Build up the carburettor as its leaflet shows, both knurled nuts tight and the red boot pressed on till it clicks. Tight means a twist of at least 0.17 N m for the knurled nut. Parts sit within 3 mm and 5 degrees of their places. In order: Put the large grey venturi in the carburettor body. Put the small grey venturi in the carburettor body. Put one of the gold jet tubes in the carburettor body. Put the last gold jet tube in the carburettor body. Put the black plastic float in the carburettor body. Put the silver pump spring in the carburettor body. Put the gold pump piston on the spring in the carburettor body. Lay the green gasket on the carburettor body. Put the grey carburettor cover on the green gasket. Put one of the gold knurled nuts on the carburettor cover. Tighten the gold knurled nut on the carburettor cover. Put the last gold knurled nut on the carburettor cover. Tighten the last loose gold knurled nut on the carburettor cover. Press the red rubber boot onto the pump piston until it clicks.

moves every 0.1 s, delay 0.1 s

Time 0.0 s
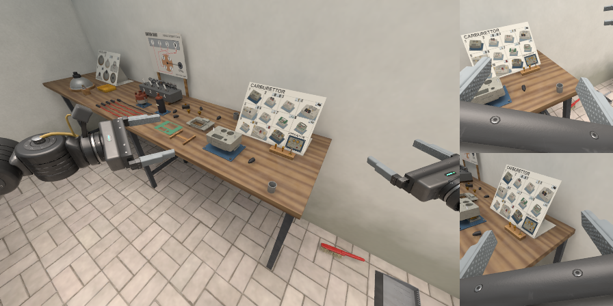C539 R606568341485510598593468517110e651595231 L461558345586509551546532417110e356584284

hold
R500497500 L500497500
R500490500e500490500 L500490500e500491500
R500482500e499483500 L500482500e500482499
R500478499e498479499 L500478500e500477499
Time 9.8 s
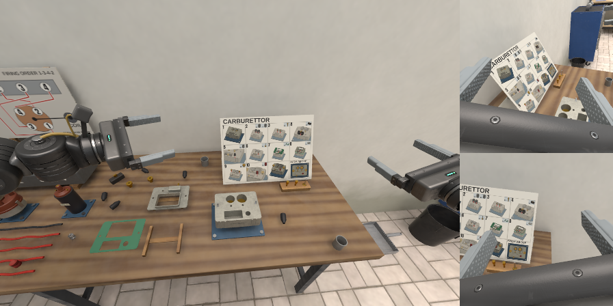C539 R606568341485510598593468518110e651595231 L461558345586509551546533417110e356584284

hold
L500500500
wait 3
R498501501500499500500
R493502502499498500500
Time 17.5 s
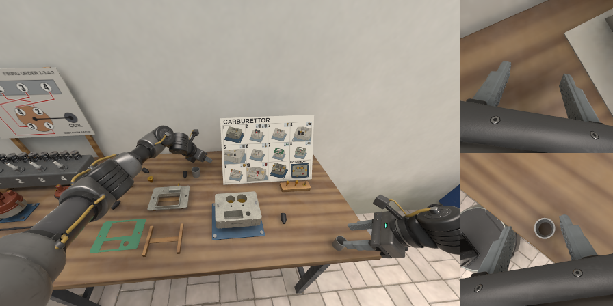C539 R592632316457584533561500579059e659561246 L470645421536579550581500441065e418588331

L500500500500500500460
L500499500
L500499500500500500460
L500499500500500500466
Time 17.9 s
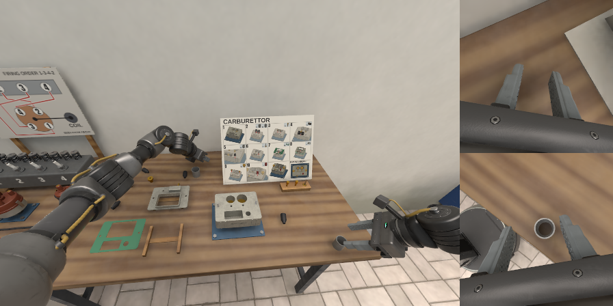C539 R592632316457584533561500579059e659561246 L470645421536579549581500441027e418588331

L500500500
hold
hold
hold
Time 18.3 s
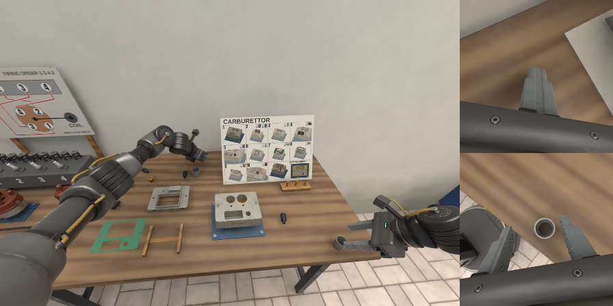C539 R592632316457584533561500579059e659561246 L470645421536579549581500441000e418587331

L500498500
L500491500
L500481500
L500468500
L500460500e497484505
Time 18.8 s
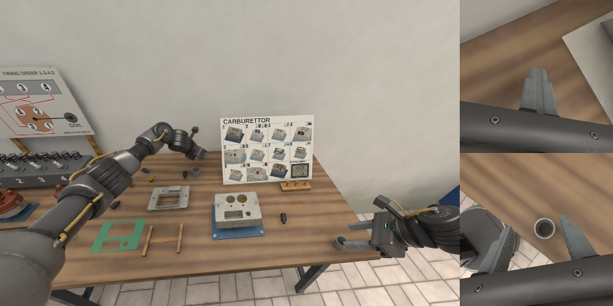C539 R592632316457584533561500579059e659561246 L470640421536579550581500441000e417586331

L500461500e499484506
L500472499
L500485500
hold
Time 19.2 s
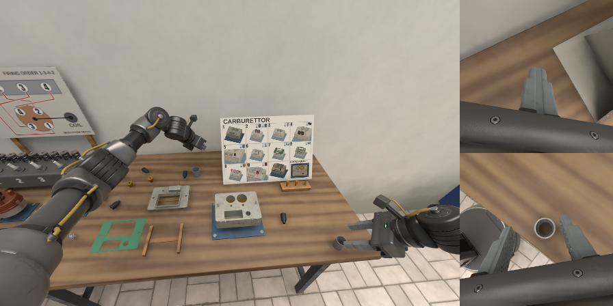C539 R592632316457584533561500579059e659561246 L470626421536579550581500441000e416580333

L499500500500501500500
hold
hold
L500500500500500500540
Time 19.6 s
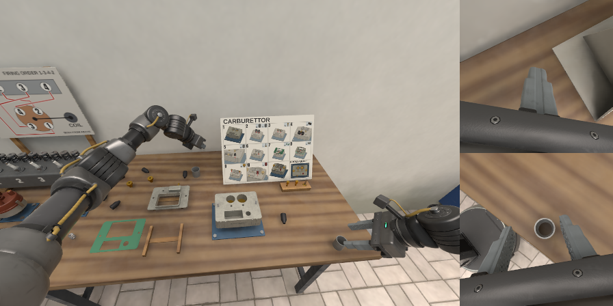C539 R592632316457584533561500579059e659561246 L470626421536579549580500441000e416579333

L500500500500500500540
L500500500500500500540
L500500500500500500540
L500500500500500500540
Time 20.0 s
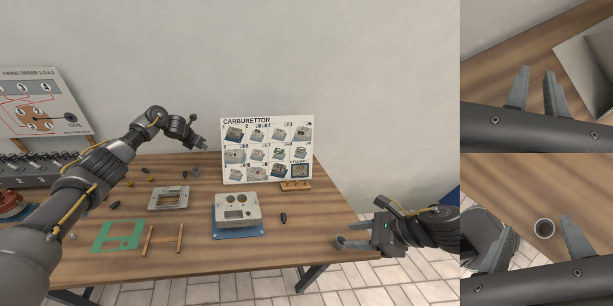C539 R592632316457584533561500579059e659561246 L470626421536579549580500441027e416579333

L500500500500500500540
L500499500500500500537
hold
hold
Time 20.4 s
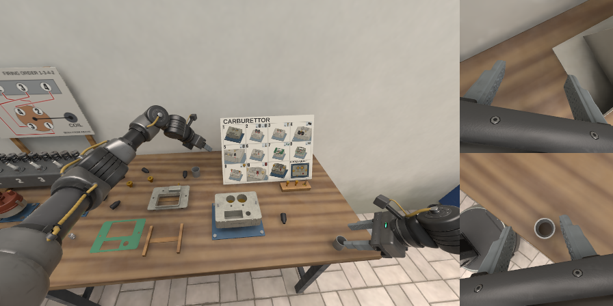C539 R592632316457584533561500579059e659561246 L470626421536579549580500441084e416579334

hold
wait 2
L497500493500499500479
L493500485
L486501474499498501500
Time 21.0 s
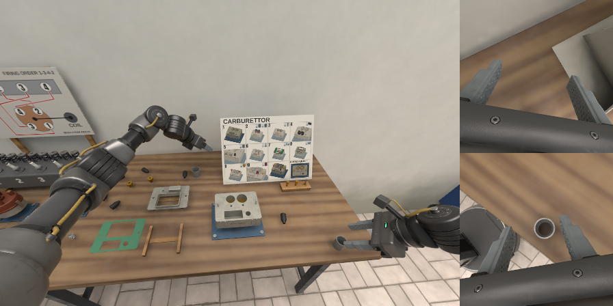C539 R592632316457584533561500579059e659561246 L469626420536579550581500441083e415580333

L483501467499498501500
L482505464499497500500
L484511466499497500500
L489516477
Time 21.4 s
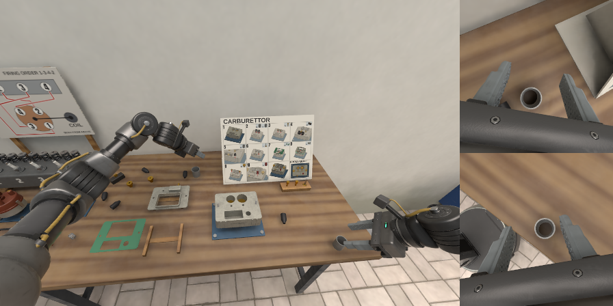C539 R592632316457584533561500579059e659561246 L463627407533580550583500444064e404586328

L495517489
L499512497
hold
hold
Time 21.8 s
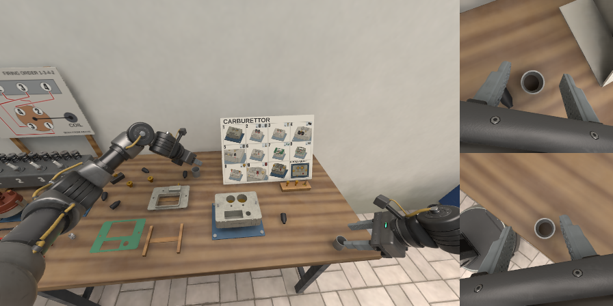C539 R592632316457584533561500579059e659561246 L461632403533580550583500445064e399591323

hold
hold
L500508500
L501516500
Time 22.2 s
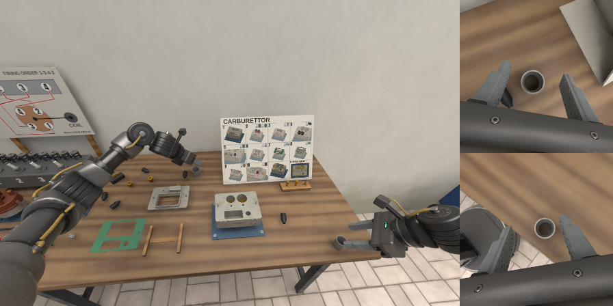C539 R592632316457584533561500579059e659561246 L461632403533580550583500445064e399591323

L501523499
L501523500
L500521500
L500516500500500500500
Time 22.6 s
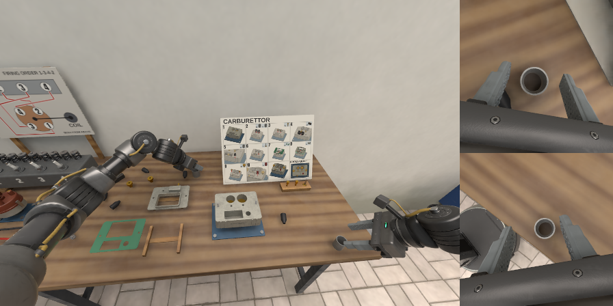C539 R592632316457584533561500579059e659561246 L461641403533580550583500445064e399594321

L500510499
hold
hold
L500499500500500500460
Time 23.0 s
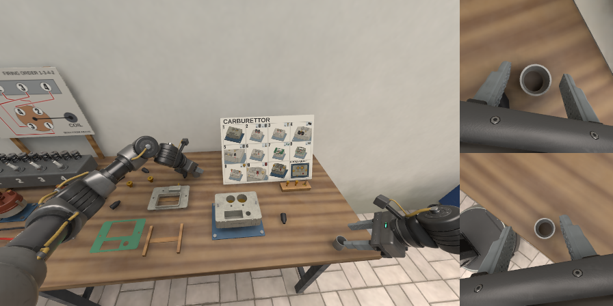C539 R592632316457584533561500579059e659561246 L461644402533580550583500445064e399596320

L500499500500500500460
L500500500500500500460
L500500500
L500500500500500500460
L500500500500500500462
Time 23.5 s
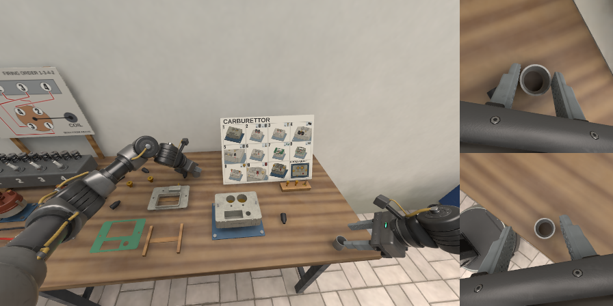C539 R592632316457584533561500579059e659561246 L461644402533580550583500445038e399596320

L500498500
L500490500
L500479500e501493504
L503466497
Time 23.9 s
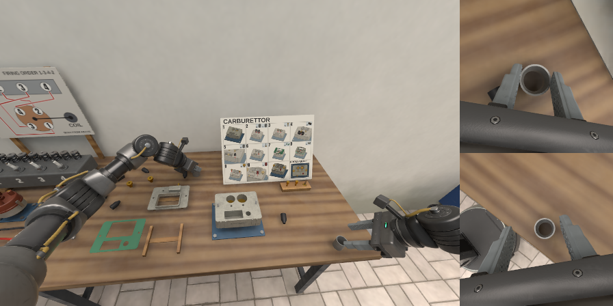C539 R592632316457584533561500579059e659561246 L461642402533580550583500445038e399596321

L507458493
L509462491500501500500e500479510
L508473492e498481508
L505487494e498487505
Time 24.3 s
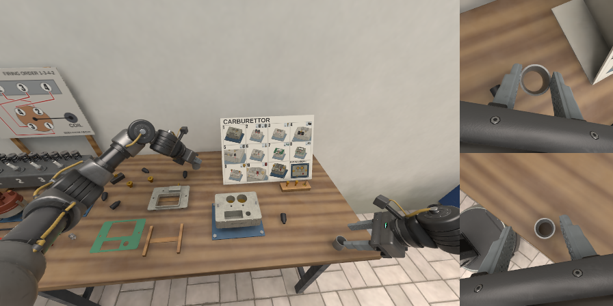C539 R592633316457584533561500579059e659561246 L464628400533580550583500444038e399590324

hold
hold
hold
L505494495500501500500e499494502
L511487489e498485505
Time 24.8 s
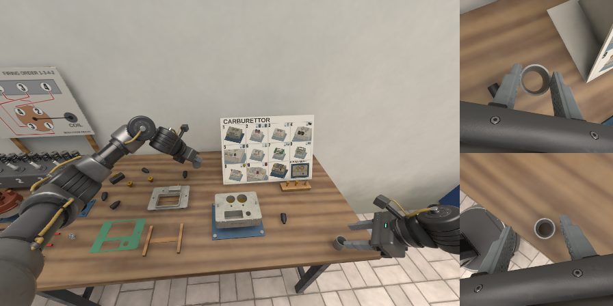C539 R592632316457584533561500579059e659561246 L465626399533580549583500444038e399587325

L521481480500501500500e498476508
L528479472500502500500e501470510
L535480465500503500500e504467511
L537483462500503500500e509465512
